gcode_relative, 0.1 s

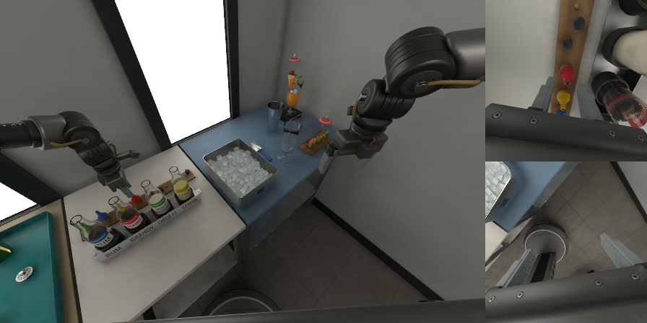R 450 -310 281, 0 0 -100, 9 -100 0, 110. L 526 410 100, 0 0 -100, -85 -52 0, 39. Base. Camera 129 -4 668, 68 -4 -74, -5 -100 0

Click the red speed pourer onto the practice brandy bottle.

T2 G91 G1 X-0.5 Y-0.7 Z-9.4 A0.0 B0.0 C0.0 S35.6
